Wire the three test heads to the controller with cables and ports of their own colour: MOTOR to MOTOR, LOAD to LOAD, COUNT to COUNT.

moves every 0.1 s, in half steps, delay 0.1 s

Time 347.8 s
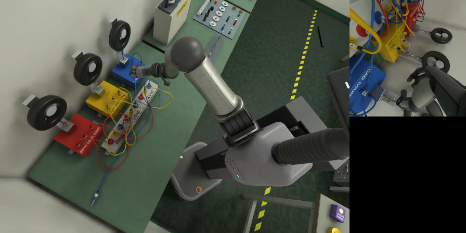C567 R482680377456558568414493450013t514521590i514558591m505537562r491534555e524589329

R466488362448510493500
R464490358448512493500
R464494356448512491500e515464446
R464498352450512491500e507474444
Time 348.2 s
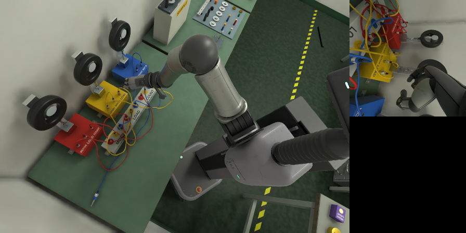C567 R477678356462576552411484458013t514521590i514558591m505537562r491534555e528580321

R462504352450512491500
R462510350452514491500
R462516352454514491500
R462520352456514491500
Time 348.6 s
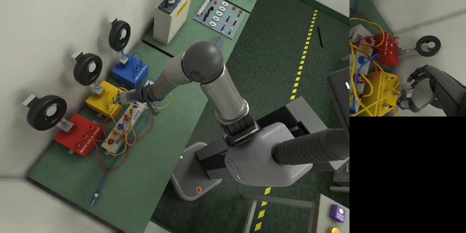C567 R471680332469589533407478470013t514521590i514558591m505537562r491534555e529576313

R462524350458514492500
R460528350460514490500
R462532352460514490500
R462536354462514490500
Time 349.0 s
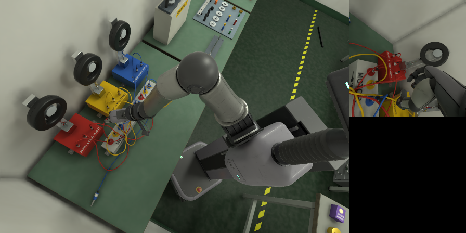C567 R465684309475596515404478482013t514521590i514558591m505537562r491534555e526578306

R462538354462514490500
R462540354464516490500
R462540354464516490500
R464542354466516490500
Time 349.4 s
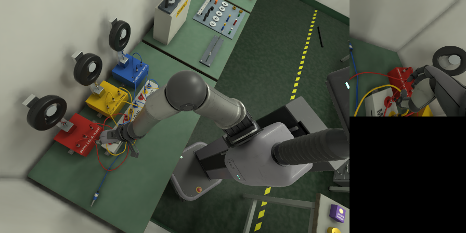C567 R459690286481598497402481495013t514521590i514558591m505537562r491534555e521583298

R464544354466514490500
R464544356466514490500
R464548358464516490500
R468562370460516488500
